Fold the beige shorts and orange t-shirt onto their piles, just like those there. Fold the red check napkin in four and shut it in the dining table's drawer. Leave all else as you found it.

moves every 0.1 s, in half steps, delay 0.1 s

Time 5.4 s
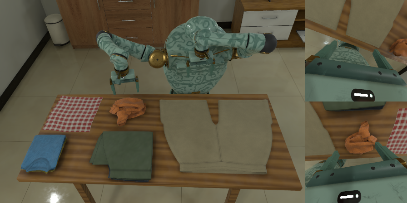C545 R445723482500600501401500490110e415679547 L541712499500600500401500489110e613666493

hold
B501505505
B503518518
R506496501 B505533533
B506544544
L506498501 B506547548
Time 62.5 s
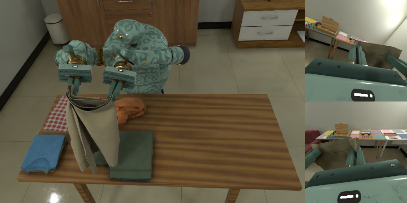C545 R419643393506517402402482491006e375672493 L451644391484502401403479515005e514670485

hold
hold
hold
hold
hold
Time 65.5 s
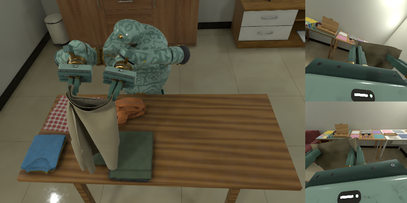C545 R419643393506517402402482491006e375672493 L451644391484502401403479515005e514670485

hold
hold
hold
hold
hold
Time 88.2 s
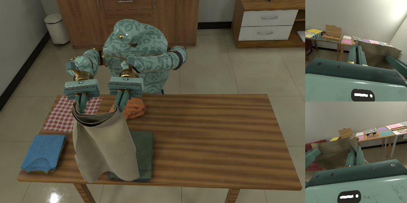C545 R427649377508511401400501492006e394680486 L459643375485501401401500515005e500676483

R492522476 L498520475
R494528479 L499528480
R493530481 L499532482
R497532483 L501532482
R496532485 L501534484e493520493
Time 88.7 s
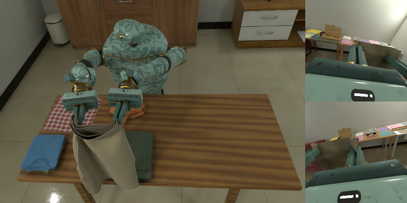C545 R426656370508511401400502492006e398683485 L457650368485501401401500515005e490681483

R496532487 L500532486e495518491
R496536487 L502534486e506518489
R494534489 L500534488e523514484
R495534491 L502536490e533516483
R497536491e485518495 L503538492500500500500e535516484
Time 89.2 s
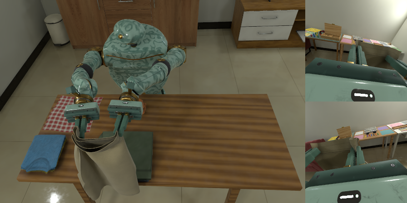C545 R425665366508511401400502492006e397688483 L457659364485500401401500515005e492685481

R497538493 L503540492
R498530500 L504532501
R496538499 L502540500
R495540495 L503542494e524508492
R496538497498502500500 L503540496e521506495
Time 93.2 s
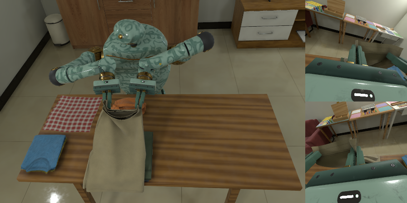C545 R435693428507537407400500493006e362692489 L467689425483526405402492515005e545662499

R509508552514502500500 L512512549516500499500e521502510
R509508552516502501500 L512514549516500499500e521504508
R509508552516502501500 L512514551514500498500e520512501
R509510552516502501500 L512516549514500498500e521516497
R510510550514502500500 L512516547516500499500e519516497
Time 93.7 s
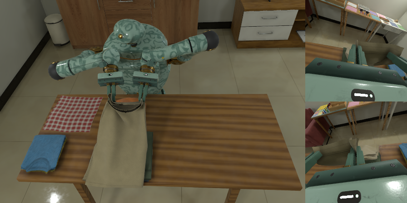C545 R437696442506549413400501493006e364684491 L470693438483539409402490515005e551664500

R508508548514502500500 L511512544514500500500e516512501
R507508542512502500500 L509512540512500500500e512510500
R507506532510502500500 L507510530508500499500e509510497
R504504523 L506506521506500499500e505508497
R500502512504500501500 L504504513e502504498
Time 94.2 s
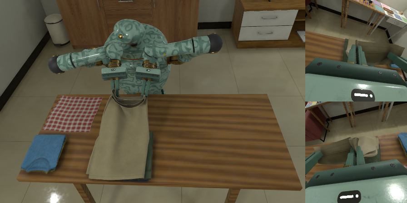C545 R439698451505558418400502495005e365679493 L472696447482547414402488514005e553667500

R499498506 Le500502500
hold
hold
hold
hold
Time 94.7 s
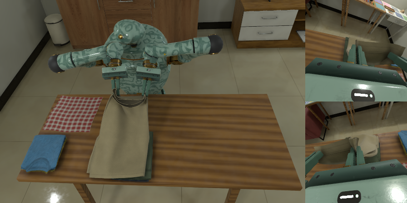C545 R440699452505559420400501494006e365678494 L472697449482549415402488514005e554667500

hold
hold
hold
hold
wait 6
R499500506 L501500506502500498500
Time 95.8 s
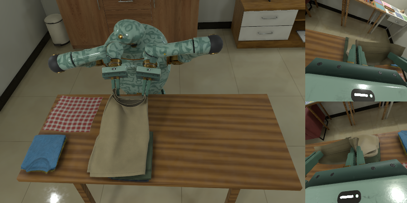C545 R440699453505559420400501494006e365678494 L472697449482549415402488514005e554667500

R500502510502502500500 L502502511
R499502516504502501500 L502502514504500501500
R501502518504500501500 L503504519504500501500
R501502518504500499500 L503506519504500499500
R501504520506502499500 L503506519506500499500
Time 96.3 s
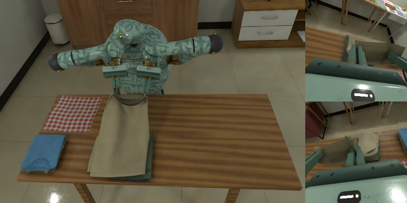C545 R440700456505561421400502495005e365676495 L472698452482552416402488514005e554667500

R501504520506502501500 L501506518506500499500
R501504520506500501500 L503504519504500499500
R499502518 L501504518504500499500
R499500516504502499500 L501504516504500499500e499506494
R500500512 L502502513e500510490
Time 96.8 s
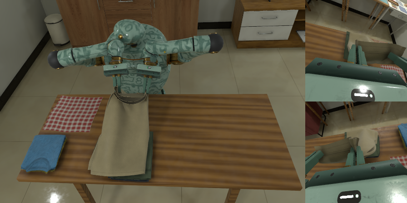C545 R440701460505565424400502495005e365674496 L472700456482555418402488514005e554667501

R501500508502500500500 L503502509502500500500e500512490
hold
R499498504
hold
R500498502
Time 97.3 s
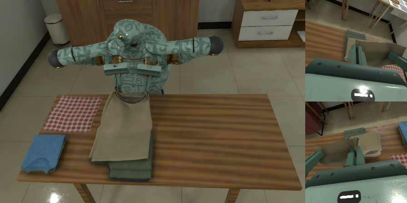C545 R440701462505566425400503495005e365673497 L472700457482556419402488514005e555669499

hold
hold
hold
hold
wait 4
R499504492496500501500 L499502494496500499500
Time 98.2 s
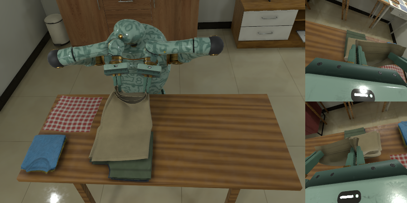C545 R440702462505566425400503495005e366673497 L472700457482556419402488514005e555669499

R497510479492500501500 L499508484492498499500
R497516469488500500500 L501514472488498498500
R497520461484500499500 L500514464486500500500
R497520457484500501500e498546475 L499514461484500499500
R496520455484500501500 L499516459484498499500
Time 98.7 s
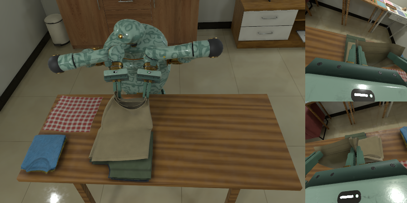C545 R440706453506557418400502495005e365682492 L472704449483547413401490514005e554671496

R496518455488500500500 L499516457490500500500
R496516455494500499500 L499514457494500499500
R496516455 L499512457
R496514455496500499500 L499512457
R496512455 L500512455498500500500
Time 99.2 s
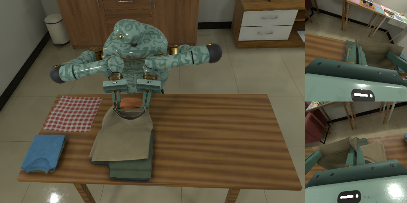C545 R440710441507553415400503494006e364691489 L472707438484543411401492514005e552675493

R496512455 L500510455496500499500
R496512453496502499500 L498512455
R494514454 L498514455498500498500
R496516455 L500514455
R495518457 L499516457
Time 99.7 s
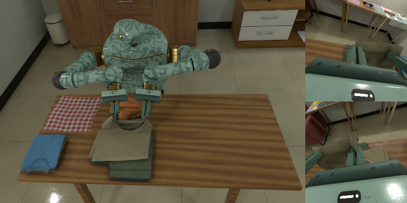C545 R439714429507551414400504494006e365699486 L471711425484541410401493514005e551680489

R495522459504500499500 L499522459504500499500
R495524461509500497500 L499526461509500497500
R494526462511500498500 L499528461511500498500
R496528465511502498500 L500530464513500498500
R496530467511502498500 L500530465513500498500
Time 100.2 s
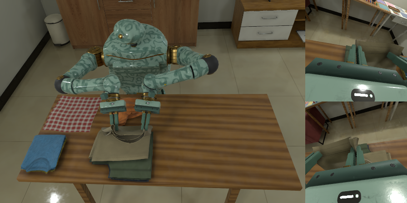C545 R439721418508557418400506494006e366705484 L471718414484547413401493514005e548685485

R496530467510500500500 L499532467511500498500
R495530469512500500500 L499534467511500498500
R497532471513502498500 L499536467513500498500
R496536473513502498500 L499538471513500498500
R496538475513500498500 L500538474513500496500
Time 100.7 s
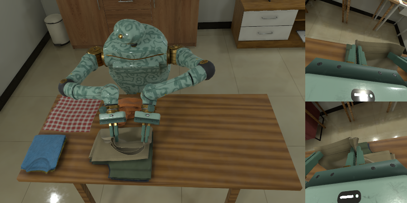C545 R438730409508566425400507496005e370709483 L470728404485557419401492513005e544690481

R496538477513500498500 L500540476515500496500
R495540481514502498500 L500542478514500498500
R497542483514502498500 L499544480514500498500
R497540483513500498500 L501544480515500496500
R497542483514500498500 L501544482515500496500
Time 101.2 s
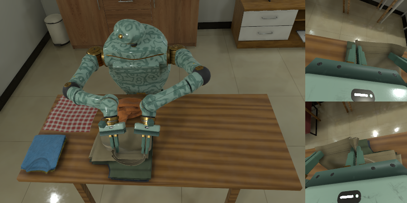C545 R438741403509575435401510497006e375713481 L470740398486568428401492512005e539695477

R498544486514502498500 L501546484513500496500
R498544487513502498500 L503546484513500498500
R498544489513500498500 L502546486513500498500
R497540491512500500500 L500542490513500498500
R497536495510500500500 L501536492511500498500
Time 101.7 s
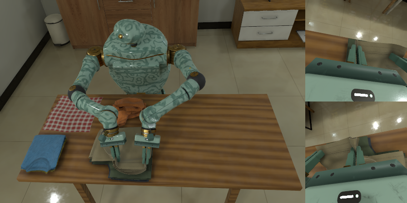C545 R438754398511583446401512499005e382719480 L470753393487578439401492512005e531703474

R498526498508500499500 L503526496509500497500
R498518500 L502518498
R498508502502502500500 L502508498502500498500
hold
hold
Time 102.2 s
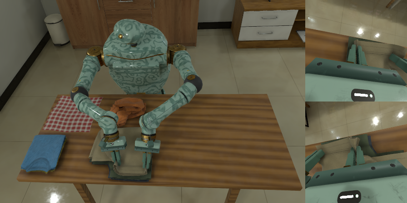C545 R438759398511586449401513499005e384720480 L470758392487581442401493512005e529705473

hold
R498502500502500500500 L502502500
R498504498 L503502496502500500500
R499504494504500501500 L501504494504500499500
R497504493504500501500 L501504492
R497502495 L501502494502498498500
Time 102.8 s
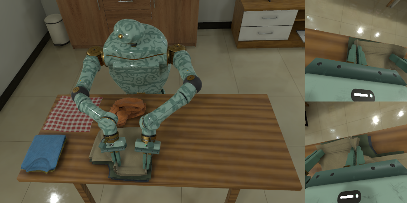C545 R438759397511587452401513499005e386720479 L470759391487582444401493512005e527706473

R498502498502500500500 L501502496
hold
L502500498500500500500
hold
L502500500
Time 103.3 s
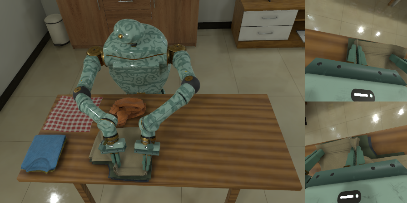C545 R438760397511587453401513499006e387720479 L469759390488582445401493511005e526706473

R498500500500502500520 L504500501500500498521
R492502501 L508502499
R487504502 L512504500500500500500
R477502502 L516502501
R471502503 L522500500
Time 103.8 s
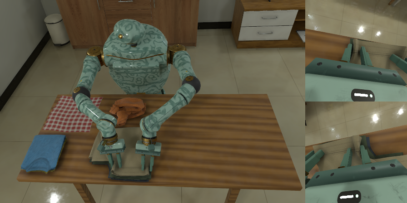C545 R436761396511588453401513500026e386720479 L471760390488583445401493511026e527706473

R469502505 L522500500
R469502505 L522500500
R467500504e471496505 L522500500
R467498504 L522498500
R473488505 L522490504
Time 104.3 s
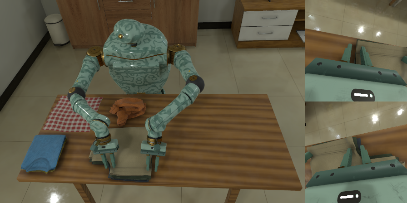C545 R428761397511587453401513500026e378721481 L477760390488582445401493511027e532706474

R482478511 L519480507
R489470514 L514472511
R492468513 L510468512
R494468511 L506468511
R496468513 L506470511
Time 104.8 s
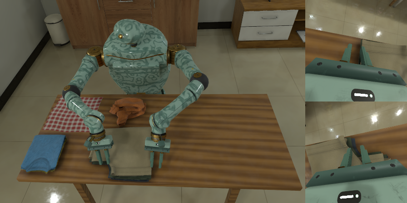C545 R423756399511587453401513500026e372719482 L481755392488583445401493511026e537703475

R498468514 L504470513
R498468512 L502468513
R500472510 L502472513
R500476510 L502476511
R501480508 L501484506
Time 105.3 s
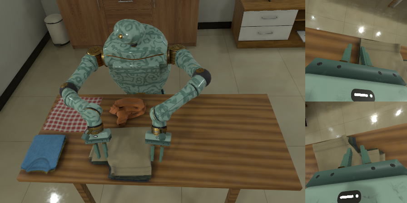C545 R422747403511587453401513500026e370714483 L483746395488582445401493511026e540698477

R499486506 L499488504
L499492504
hold
R502498502
hold
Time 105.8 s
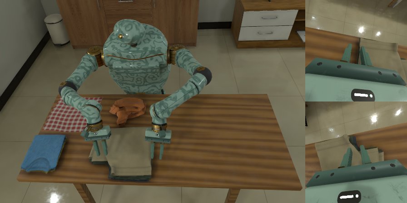C545 R422745404511588453401512500026e369713483 L483744396488583445401493511026e540697477

R499496504500500500519 L499496504500500500519
R493488519504500503500 L500490522504500499500
R483476540510500504500 L500480545511498496500
R477464563515502505500 L498470569517498493500
R470460578521502506500 L496466584521498494500
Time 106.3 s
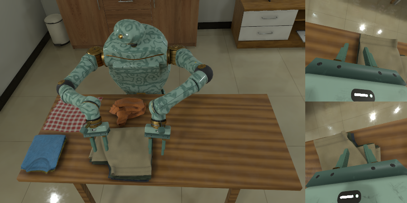C545 R419742409509590457401510501045e367711484 L482741402490586449401494510045e541694478

R471462586525502508500 L494468594524496492500
R474464591525504508500 L491472598526496492500
R480472592525504508500 L489478600526498492500
R486482593525502508500 L487486599526498492500
R492490594524502504500 L483494599523498494500
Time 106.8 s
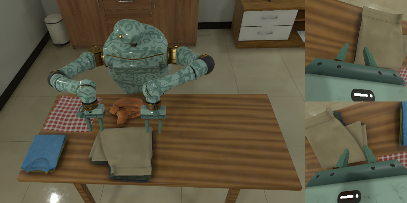C545 R412733433501597476400502506045e358700489 L480734428496595469400498507045e543684483

R496496593520502501500 L481498600521500495500
R501500591516500501500 L477500600519500497500
R502502594514500500500 L475500597518500499500
R501502591514500498500 L471502597518500499500
R503504592514500498500 L467504596519500497500
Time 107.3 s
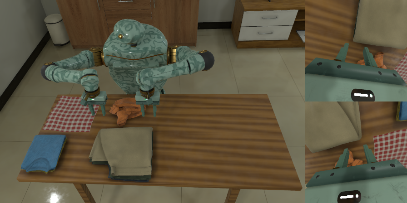C545 R411733460499600492400500506045e348692498 L472734457499599487400500506045e542679485

R505508592514500498500 L465506596519500497500
R505512590513500498500 L466508594518500499500
R505512580512500500500 L467510584516500501500
R504512570512500500500 L469510572514500500500
R505510554508500499500e489508506 L475508553510500500500
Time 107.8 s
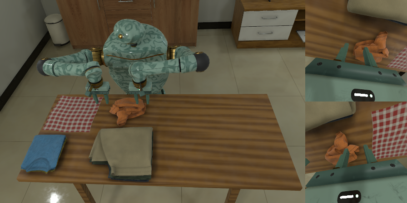C545 R412736483500600502400500507045e343689504 L463737479500600502400500506045e535680482

R502508537506500499500e493508503 L481506537508500499500
R501504518 L491502519
hold
L502500502
hold
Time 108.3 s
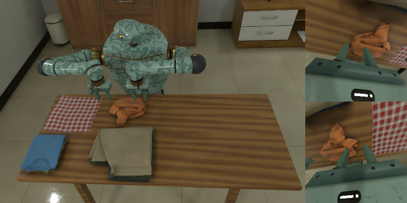C545 R412738487500600505400500507045e342690504 L461738484501600505400500506045e533681481

L500498502500500500493
R496498501 L496498499500492498500
R491498503 L492500499500484498500
R487498502 L488500498499474496500
R484498501 L487500496499468494500
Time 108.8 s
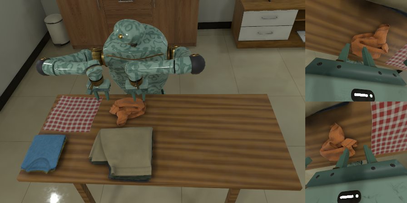C545 R410738487500600505400500507045e341690505 L460738484501600506400501498038e532681481

R480498501 L487500496499466494500
R480498501 L486502498499464494500
R482498501 L486502498499464494500
R482496501 L486502498501466494500
R482496501 L486504498501466494500
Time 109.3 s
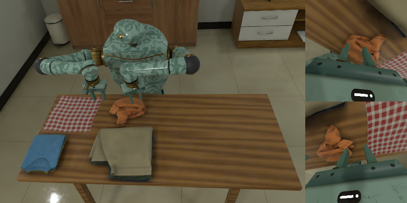C545 R405737487500600505400500507045e338691508 L456739483506600507407508465038e525680480

R480498501 L486504498499466494500
R480498501 L486504500499466494500
R480496501 L486504502499466494500
R482496501 L486504502499466494500
R480498501 L486504500501464494500
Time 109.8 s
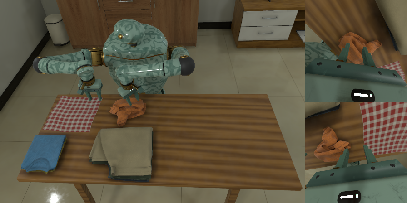C545 R399737487500600505400500507045e333693513 L451740482509599509426513434038e518681479

R480498501 L486506502503464496500
R480496501 L487508504505466497500
R480496501 L485510504505466497500
R477498502 L485512504504466499500
R477498502 L486514502504466499500
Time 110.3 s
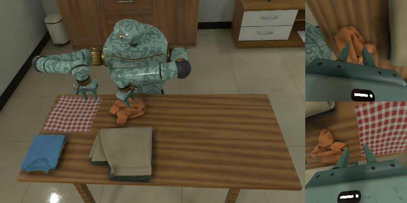C545 R394736487500600505400500507045e331694517 L448742482509598516450518415038e515684477

R480496501 L486516502507466497500
R480496501 L485518504507466497500
R478496500 L485518504504466499500
R480496501 L487516504504468499500
R484498501 L489514504504472499500
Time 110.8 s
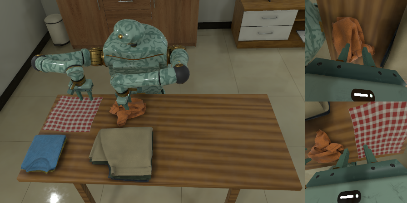C545 R388735487500600505400500507045e328695521 L444747483504597523480524405038e513690475

R488498500 L491510503502480498500
R492498501 L493508503502488500500
R496498501 L498504502500494500500
L500500500500498500500
hold
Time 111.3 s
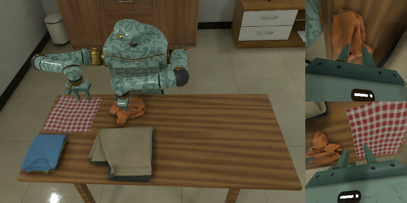C545 R385735486500600505400500507045e326696523 L442750483502597526494526404038e513693474

hold
L500504502
L499508504
L499514504
L499518504
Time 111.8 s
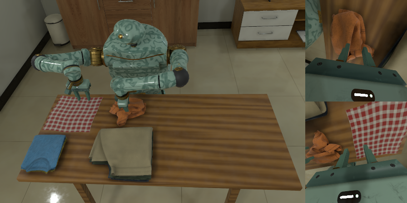C545 R385735486500600505400500507045e326696523 L442751483502597526494526404038e513694474

L499520504
L499520504
L499518504
L499514504
L500510502
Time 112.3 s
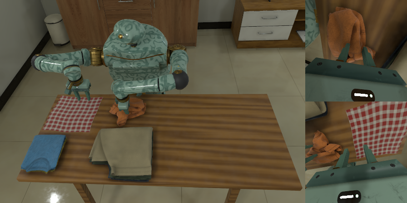C545 R385735486500600505400500507045e326696523 L441757484502597526494526404038e512697473

L500508502
hold
hold
hold
L500498500500500500493
hold
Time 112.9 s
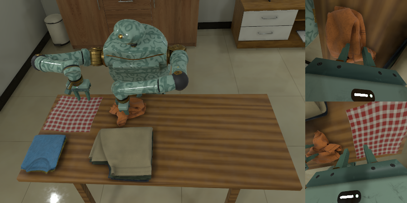C545 R385735486500600505400500507045e326696523 L441758484502597526494526404031e512698473

L500500502500500500493
hold
L502498502500500500493
hold
L500498500500500500493
